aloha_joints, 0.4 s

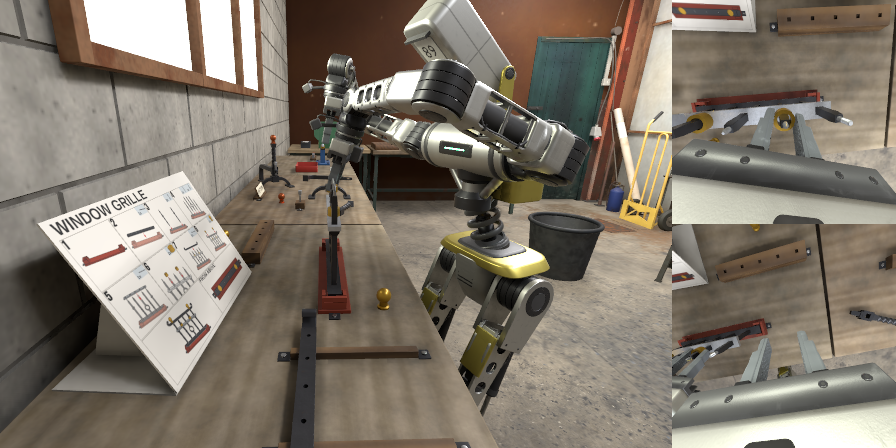R joints 129 75 -88 120 -70 115 -112, 324 -331 322, 19 -7 -98, -35 -94 0, 38. L joints 114 0 -94 93 -81 76 -124, 385 -122 224, 24 -18 -96, -61 -79 0, 27. Torso joints 416. Base. Camera 729 725 408, -37 -88 -30, -92 38 1
[1.983, 0.005, -1.633, 1.624, -1.411, 1.321, -2.166, 0.24, 2.259, 1.314, -1.530, 2.097, -1.230, 2.002, -1.951, 0.34, 0.416, 0.000, 0.000, 0.000]

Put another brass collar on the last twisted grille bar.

[1.940, 0.002, -1.677, 1.654, -1.464, 1.276, -2.134, 0.00, 2.259, 1.315, -1.530, 2.097, -1.230, 2.002, -1.951, 0.34, 0.416, 0.000, 0.000, 0.000]
